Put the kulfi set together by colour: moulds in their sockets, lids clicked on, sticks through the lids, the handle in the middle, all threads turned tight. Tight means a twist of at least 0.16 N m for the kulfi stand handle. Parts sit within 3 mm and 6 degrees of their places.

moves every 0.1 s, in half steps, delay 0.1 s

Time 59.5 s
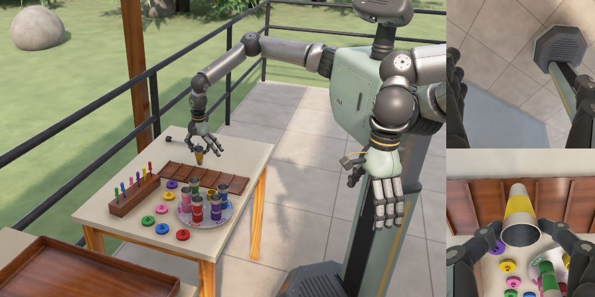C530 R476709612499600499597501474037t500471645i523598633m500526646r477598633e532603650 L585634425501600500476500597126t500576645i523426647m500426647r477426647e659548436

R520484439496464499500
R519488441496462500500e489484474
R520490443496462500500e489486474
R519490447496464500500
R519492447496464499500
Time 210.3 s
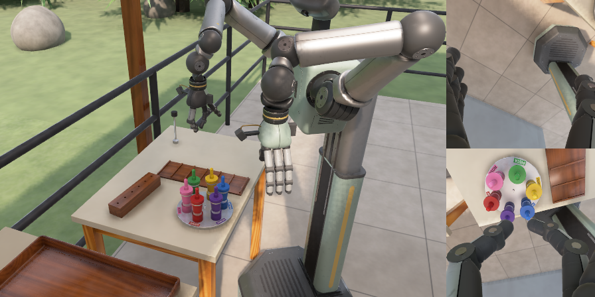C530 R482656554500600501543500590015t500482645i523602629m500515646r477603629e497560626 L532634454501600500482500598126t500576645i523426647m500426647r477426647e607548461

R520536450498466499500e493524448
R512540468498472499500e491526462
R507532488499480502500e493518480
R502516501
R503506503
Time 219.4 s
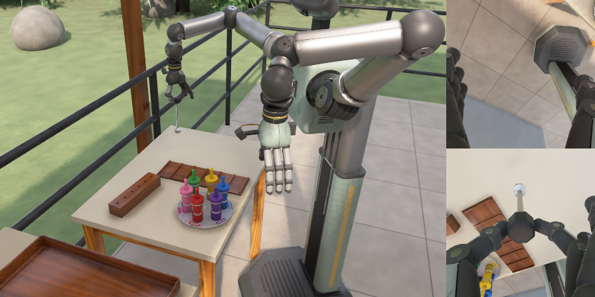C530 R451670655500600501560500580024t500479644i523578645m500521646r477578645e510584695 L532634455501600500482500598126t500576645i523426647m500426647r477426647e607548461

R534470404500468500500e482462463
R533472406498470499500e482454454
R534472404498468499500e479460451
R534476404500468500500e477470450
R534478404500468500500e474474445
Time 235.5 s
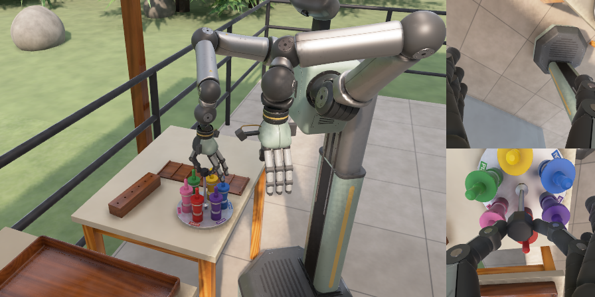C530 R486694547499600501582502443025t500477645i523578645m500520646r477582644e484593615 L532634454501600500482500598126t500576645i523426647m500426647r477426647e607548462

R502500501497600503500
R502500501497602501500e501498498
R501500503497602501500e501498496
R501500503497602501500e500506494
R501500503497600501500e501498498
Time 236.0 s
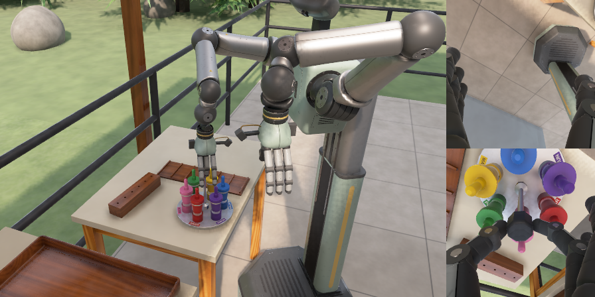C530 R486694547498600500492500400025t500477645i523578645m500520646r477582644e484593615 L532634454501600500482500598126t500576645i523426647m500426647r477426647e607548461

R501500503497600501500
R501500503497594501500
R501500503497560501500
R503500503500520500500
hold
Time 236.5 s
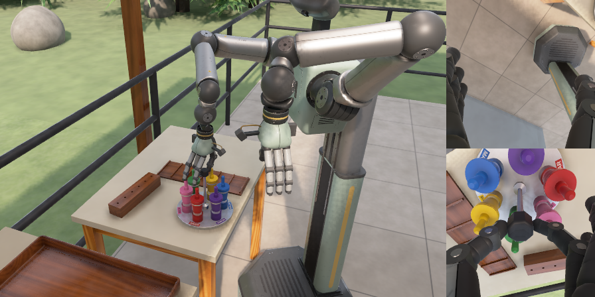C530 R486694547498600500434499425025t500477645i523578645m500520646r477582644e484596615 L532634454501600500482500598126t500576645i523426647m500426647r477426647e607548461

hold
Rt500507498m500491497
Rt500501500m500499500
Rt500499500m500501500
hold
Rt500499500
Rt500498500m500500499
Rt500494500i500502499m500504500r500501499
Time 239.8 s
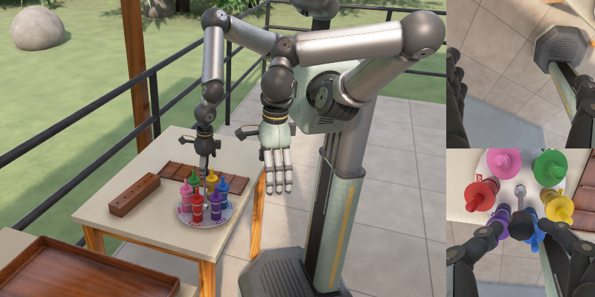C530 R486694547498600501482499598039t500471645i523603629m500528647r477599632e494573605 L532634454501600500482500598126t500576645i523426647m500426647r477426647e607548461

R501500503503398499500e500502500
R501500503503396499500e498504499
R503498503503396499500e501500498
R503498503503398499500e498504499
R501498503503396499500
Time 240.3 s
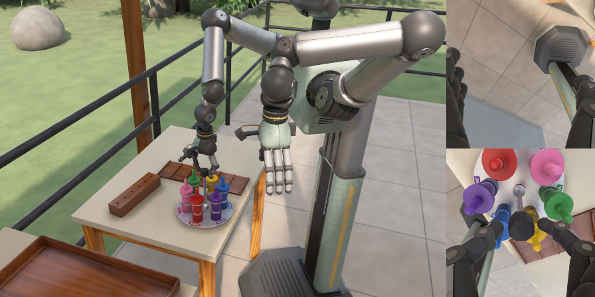C530 R486694547498600501408498540039t500471645i523603629m500528647r477599632e494574605 L532634454501600500482500598126t500576645i523426647m500426647r477426647e607548462

R499498502501396498500
R501498503501420498500
R504498501500462500500
hold
hold
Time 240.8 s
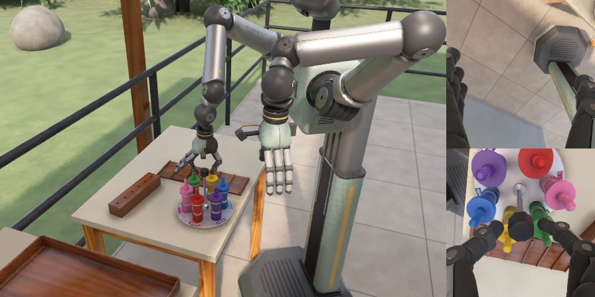C530 R486694547498600500400498494039t500471645i523603629m500528647r477599632e497570603 L532634454501600500482500598126t500576645i523426647m500426647r477426647e607548462

R500498504500500500500
hold
hold
Rt500504500m500496500
Rt500506500m500494500
Rm500494500
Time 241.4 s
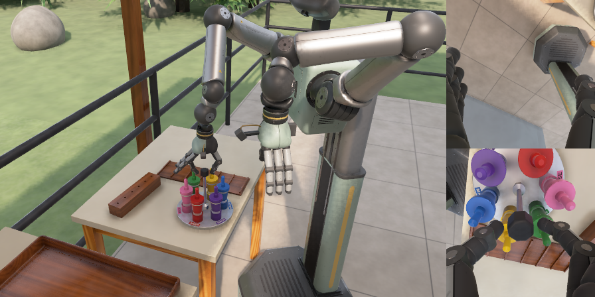C530 R486694547498600501400498494036t500472645i523603629m500526647r477599632e497570604 L532634454501600500482500598126t500576645i523426647m500426647r477426647e607548461

Rt500506500m500494500
Rt500506500m500494500
Rt500503499m500495498
Rt500507497i500496504m500488495r500501499
Rt500512495i500494505m500481492r500497502
R502498501499524502500t500513495i500494505m500480492r500494504
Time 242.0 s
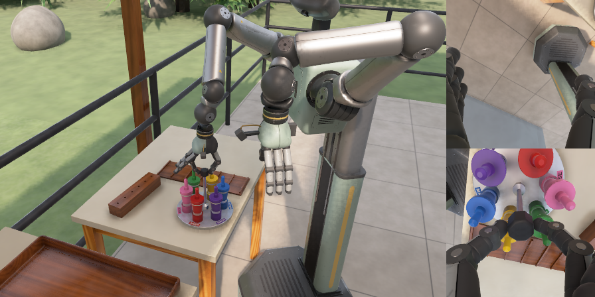C530 R486694547498600501400498494026t500477645i523600632m500521646r477597634e497570604 L532634454501600500482500598126t500576645i523426647m500426647r477426647e607548461

R502498501497564501500t500513495i500494505r500494504
R502498501497592501500i500494505m500480493r500497502
R501498503497602501500t500513496i500494505
R501498503497606501500i500494504r500501499
R504498501497604501500
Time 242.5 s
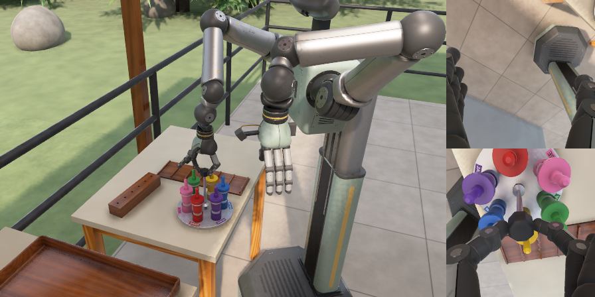C530 R486694547498600501427498569025t500478645i523591639m500521646r477587642e492577608 L532634454501600500482500598126t500576645i523426647m500426647r477426647e607548461

R504498501497602501500i500497502
R504498501497602501500i500496502e486528509
R504498501497602501500
R504498501497604503500
R504500501497604503500i500496502
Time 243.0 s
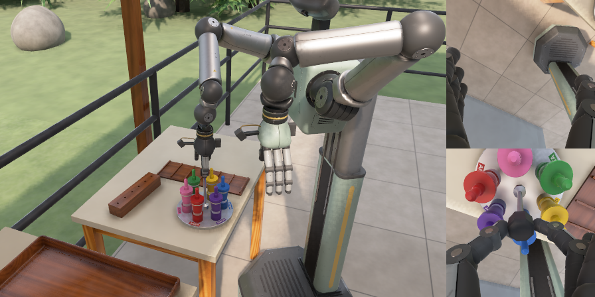C530 R486694547498600501507499600025t500478645i523585642m500521647r477584643e487585612 L532634454501600500482500598126t500576645i523426647m500426647r477426647e607548461

R504500501497604501500i500495502e491524507
R504498501496602500500
R504500501497602501500i500496502
R504500500497602501500
R503498499497604503500e495518502
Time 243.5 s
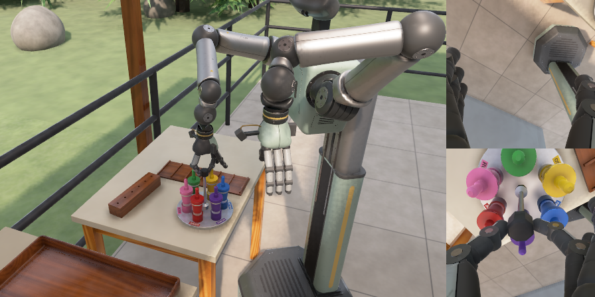C530 R486694547498600501591501542025t500477645i523579644m500520646r477584643e485592614 L532634454501600500482500598126t500576645i523426647m500426647r477426647e607548461

R502500501497604503500e499502502
R502500501497604503500
R502498501497604501500e501498498
R502500501497602501500e501496496
R502500501497602503500e502494494
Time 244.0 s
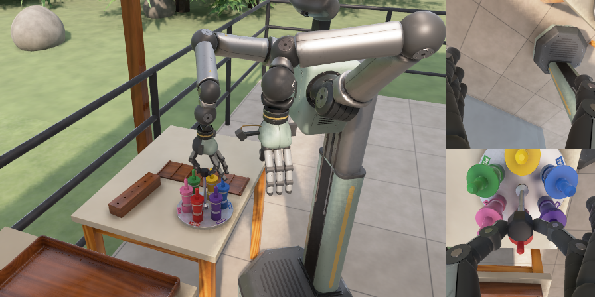C530 R486694547499600501590501456025t500477645i523579645m500520646r477584643e484593615 L532634454501600500482500598126t500576645i523426647m500426647r477426647e607548462

R502500501497604503500
R502500501497604501500e501500496
R502500501497604501500e501498496
R502500501497602501500e501500496
R501500503497602501500e501500498
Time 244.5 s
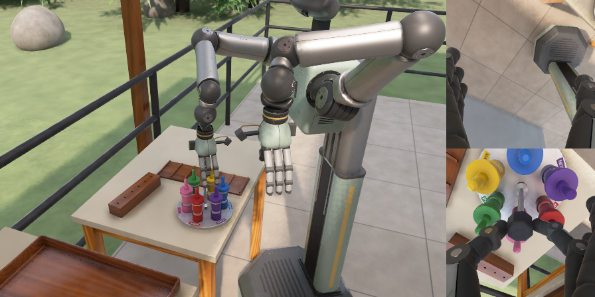C530 R486695547498600500513501401025t500477645i523579645m500520646r477584643e484593615 L532634454501600500482500598126t500576645i523426647m500426647r477426647e607548462

R501500503497602501500
R501500503497604501500e500504494
R501500503497582501500
R503500503499538502500
hold
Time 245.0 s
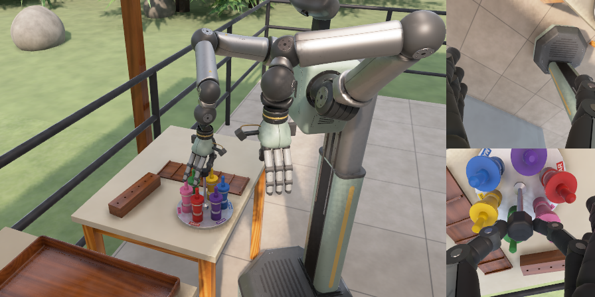C530 R486695547498600500434499425025t500477645i523579645m500520646r477584643e484594615 L532634454501600500482500598126t500576645i523426647m500426647r477426647e607548461

hold
Rt500510496i500499500m500486495r500504498
Rt500504499m500495499r500501499
Rt500499500i500501500m500500501r500499500
Ri500501500m500501500
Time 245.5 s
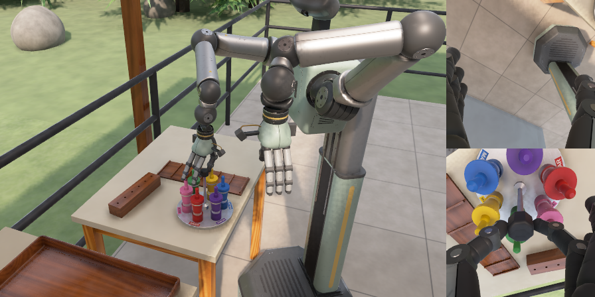C530 R486695547498600501434499425029t500476645i523579645m500523647r477584643e484594615 L532634454501600500482500598126t500576645i523426647m500426647r477426647e607548461

Rt500499500r500500501
Rt500499500m500500499r500502499
Rt500497500i500504498m500502500r500504498
Rt500494500i500510494m500506500r500508495
Ri500514492r500512492
Rt500497500i500513491m500503500r500512491
R502498501500494500500i500513491
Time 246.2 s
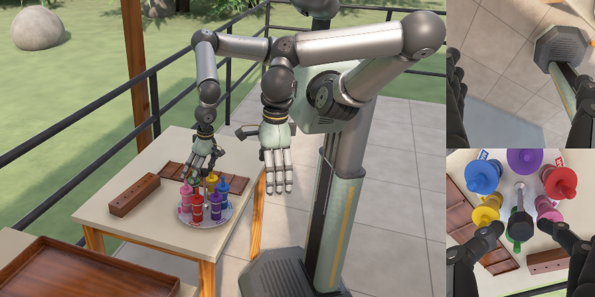C530 R486695547498600501434499425039t500471645i523592638m500528647r477596635e484594615 L532634454501600500482500598126t500576645i523426647m500426647r477426647e607548461

R502498501500456500500i500510492r500506495e506486491
R501498503503418499500r500504496
R500498504503400499500i500502498e511470489
R501498503503396499500i500504496r500502498
R501496503503398499500i500504496r500504496
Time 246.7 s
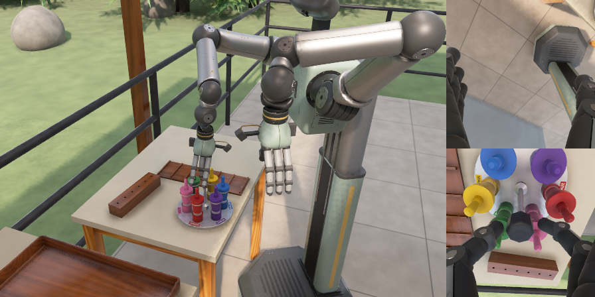C530 R486695547498600501509501400039t500471645i523599632m500528647r477599632e486588613 L532634454501600500482500598126t500576645i523426647m500426647r477426647e607548462

R501498503503396499500r500504496e512472485
R501500503503396499500
R501498503503398499500
R501498503503398499500e517470485
R501498503501396498500
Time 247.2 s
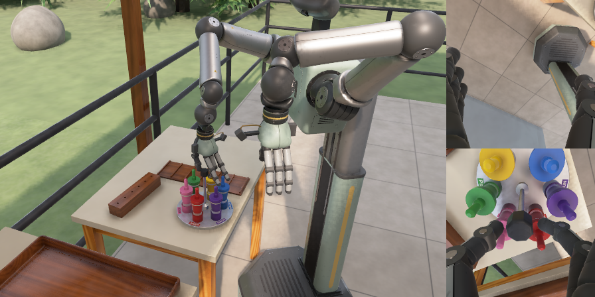C530 R486695547498600501582502443039t500471645i523599633m500528647r477599632e490580609 L532634454501600500482500598126t500576645i523426647m500426647r477426647e607548461

R501496503503396499500
R502498501503398499500e521472480
R501498503503398499500
R501498503503396499500e507490492
R503498503503396499500e497504501
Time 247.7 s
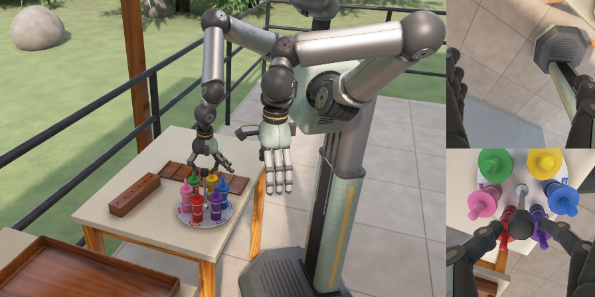C530 R486694547498600501588501547039t500471645i523599633m500528647r477599632e494573605 L532634454501600500482500598126t500576645i523426647m500426647r477426647e607548462

R501500503501398498500e500500500
R501500503503398499500e498504499
R501498503503396499500e499502497
R504498501503396499500e498504499
R502498501502396501500e497504501
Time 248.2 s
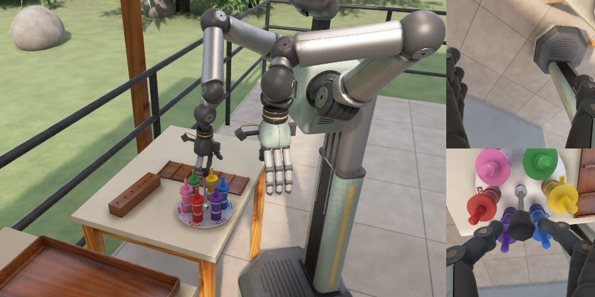C530 R486695547498600501520500598039t500471645i523599633m500528647r477599632e494574606 L532634454501600500482500598126t500576645i523426647m500426647r477426647e607548461

R501498503503398499500
R501498503503396499500e503498497
R501498503503396499500e501500498
R503498503503396499500e497504501
R501498503503396499500e500500500
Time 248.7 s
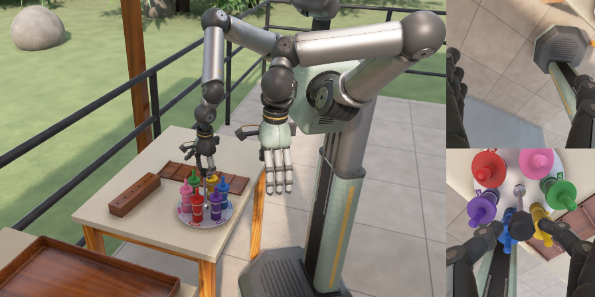C530 R486694547498600501430498572039t500471645i523599633m500528647r477599632e494573605 L532634454501600500482500598126t500576645i523426647m500426647r477426647e607548462

R503500503503396499500e500500500
R501498503503396499500
R502498501503404499500
R502498501500442500500
R501498503500478500500
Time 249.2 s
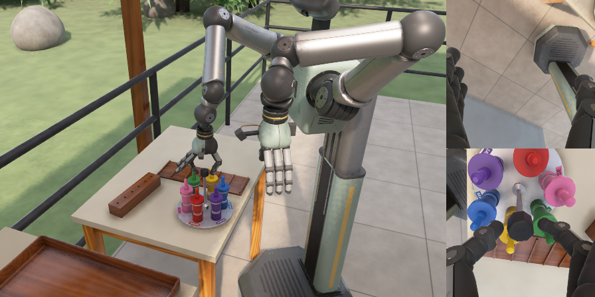C530 R486695547498600500400498494039t500471645i523599633m500528647r477599632e497571603 L532634454501600500482500598126t500576645i523426647m500426647r477426647e607548461

hold
hold
Rt500502500m500498500r500504497
Rt500506500m500494500
Rt500509500m500491500
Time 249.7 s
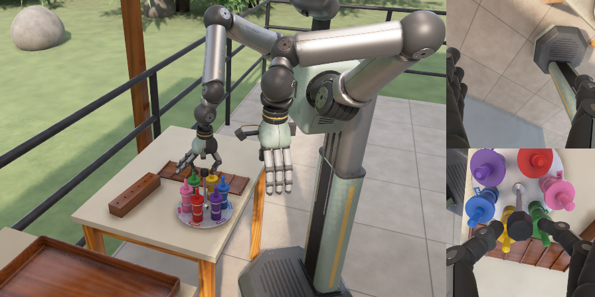C530 R486695547498600501400498494036t500472645i523599633m500526647r477601631e497570603 L532634454501600500482500598126t500576645i523426647m500426647r477426647e607548461

Rt500506500m500494500
Rt500503500m500494500
Rt500504499i500503497m500494498
Rt500509497i500501499m500487495r500496503
Rt500513495i500498502m500480492r500494505
R503498503500508500500t500514495i500495504r500494505
R503498503497544501500t500514495i500495504m500480492r500494505
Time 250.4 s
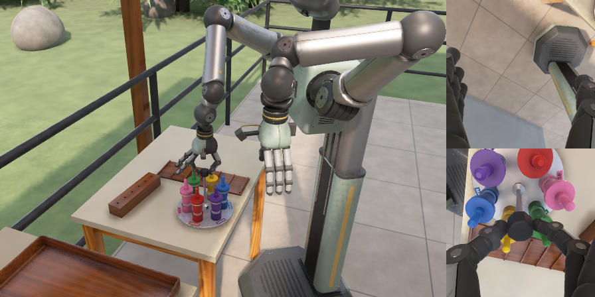C530 R486695547498600501400498496025t500477645i523596635m500520647r477598633e497571603 L532634454501600500482500598126t500576645i523426647m500426647r477426647e607548461

R501498503497582501500i500495504r500494505
R503498503497600501500i500496503r500493505
R504498501497602501500i500497502r500493504
R504498501497602501500
R504498501497604501500r500495503
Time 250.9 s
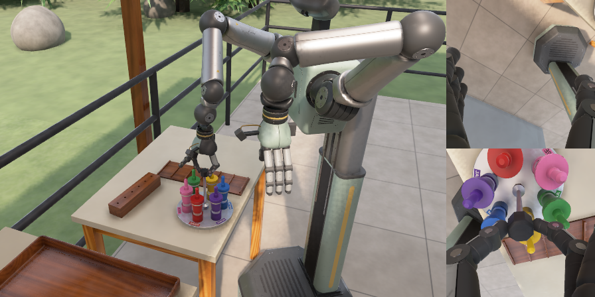C530 R486695547498600501434498575025t500478645i523589640m500520647r477588640e491578608 L532634454501600500482500598126t500576645i523426647m500426647r477426647e607548461

R504498501497604501500i500498501r500493504
R504498501497604501500
R504498501496604500500i500497501
R504498501497604503500i500497502r500497501e487528510
R504498500497602503500i500496502
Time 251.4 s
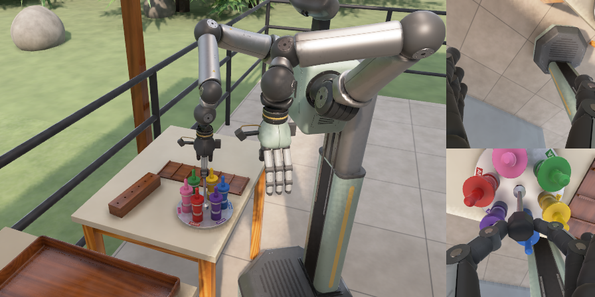C530 R486695547498600501517500599025t500477645i523586641m500520646r477581644e487586612 L532634454501600500482500598126t500576645i523426647m500426647r477426647e607548461

R504498500497602501500i500495502r500498501
R504498500496604500500i500498501r500498501
R503500499497604503500i500497501e493522508
R503498499497604503500i500496502
R503498499497604501500e500506496
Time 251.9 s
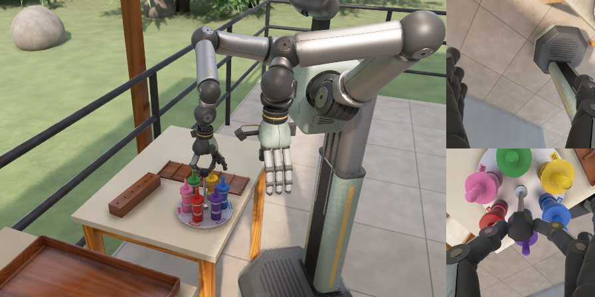C530 R486695547498600501591501541025t500477645i523581644m500520646r477578645e484593614 L532634454501600500482500598126t500576645i523426647m500426647r477426647e607548462

R503500499496602500500
R503498499497604503500e501496498
R502498501497602503500e502498494
R500500500497604503500e501498496
R500498500497604503500e501500498
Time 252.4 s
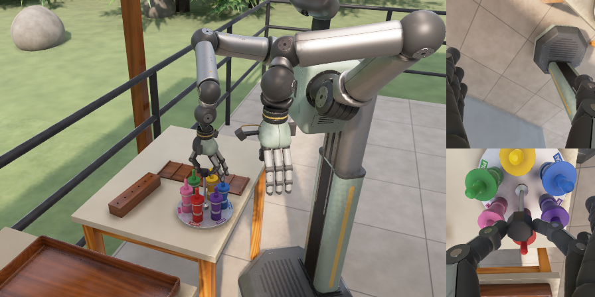C530 R486695547498600501579502439025t500477645i523578645m500520646r477578645e484593615 L532634454501600500482500598126t500576645i523426647m500426647r477426647e607548461

R502498501497602501500e502498494
R499500502497604501500e501498496
R499500502497604503500e500502500
R501498503497602503500e501500498
R501498503497602501500
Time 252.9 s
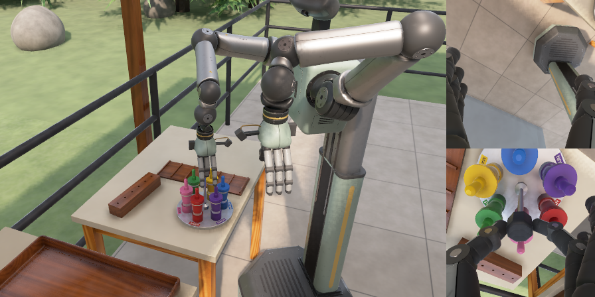C530 R486695547498600500494500400025t500477645i523578645m500520646r477578645e484593615 L532634454501600500482500598126t500576645i523426647m500426647r477426647e607548462

R501500503497604501500e501502492
R501500503497598501500e502496494
R503500503499562502500
hold
hold
